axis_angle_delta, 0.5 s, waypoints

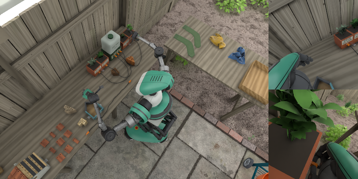R 682 -547 32, 22 12 -97, -1 -99 -13, 1, tips 16 36 105, 18 58 108, 6 45 63, -10 43 56, -22 42 51. L 489 336 307, -1 -23 -97, -100 1 1, 96, tips 15 12 123, 21 -106 124, 4 -106 125, -13 -107 122, -28 -104 102. Base. Camera -45 658 1678, 19 -38 -91, -81 -59 8

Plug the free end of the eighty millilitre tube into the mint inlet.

right position: 0.0 0.2 -0.1; rotation: -0.14 -0.02 0.99 0.4; gripper: 0.0; thumb: 0.0 -0.1 0.0; index: 0.0 0.1 0.0; middle: 0.0 0.0 0.0; ring: -0.1 -0.1 0.1; little: 0.0 -0.1 0.1
left position: 0.1 0.0 0.0; rotation: 0.86 -0.38 0.33 0.4
base: 0.0 0.1 0.1
